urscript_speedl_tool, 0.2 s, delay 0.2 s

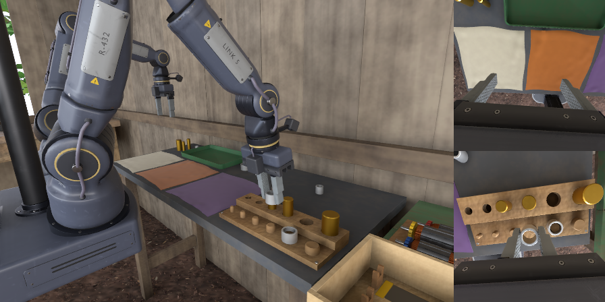R 89 263 562, 14 98 11, 61 0 -79, 29. L -272 125 1150, 0 100 0, 62 0 -79, 110. Base. Camera 359, -2 26 97, 100 6 0

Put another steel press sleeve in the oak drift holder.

speedl(in_tool([-0.012, 0.001, 0.073, 0.00, 0.00, 0.00]), a=5) # right
rq_move(199) # right
speedl(in_tool([0.000, 0.000, 0.000, 0.00, 0.00, 0.00]), a=5) # left
rq_move(0) # left
set_base([0.000, 0.000, 0.00])
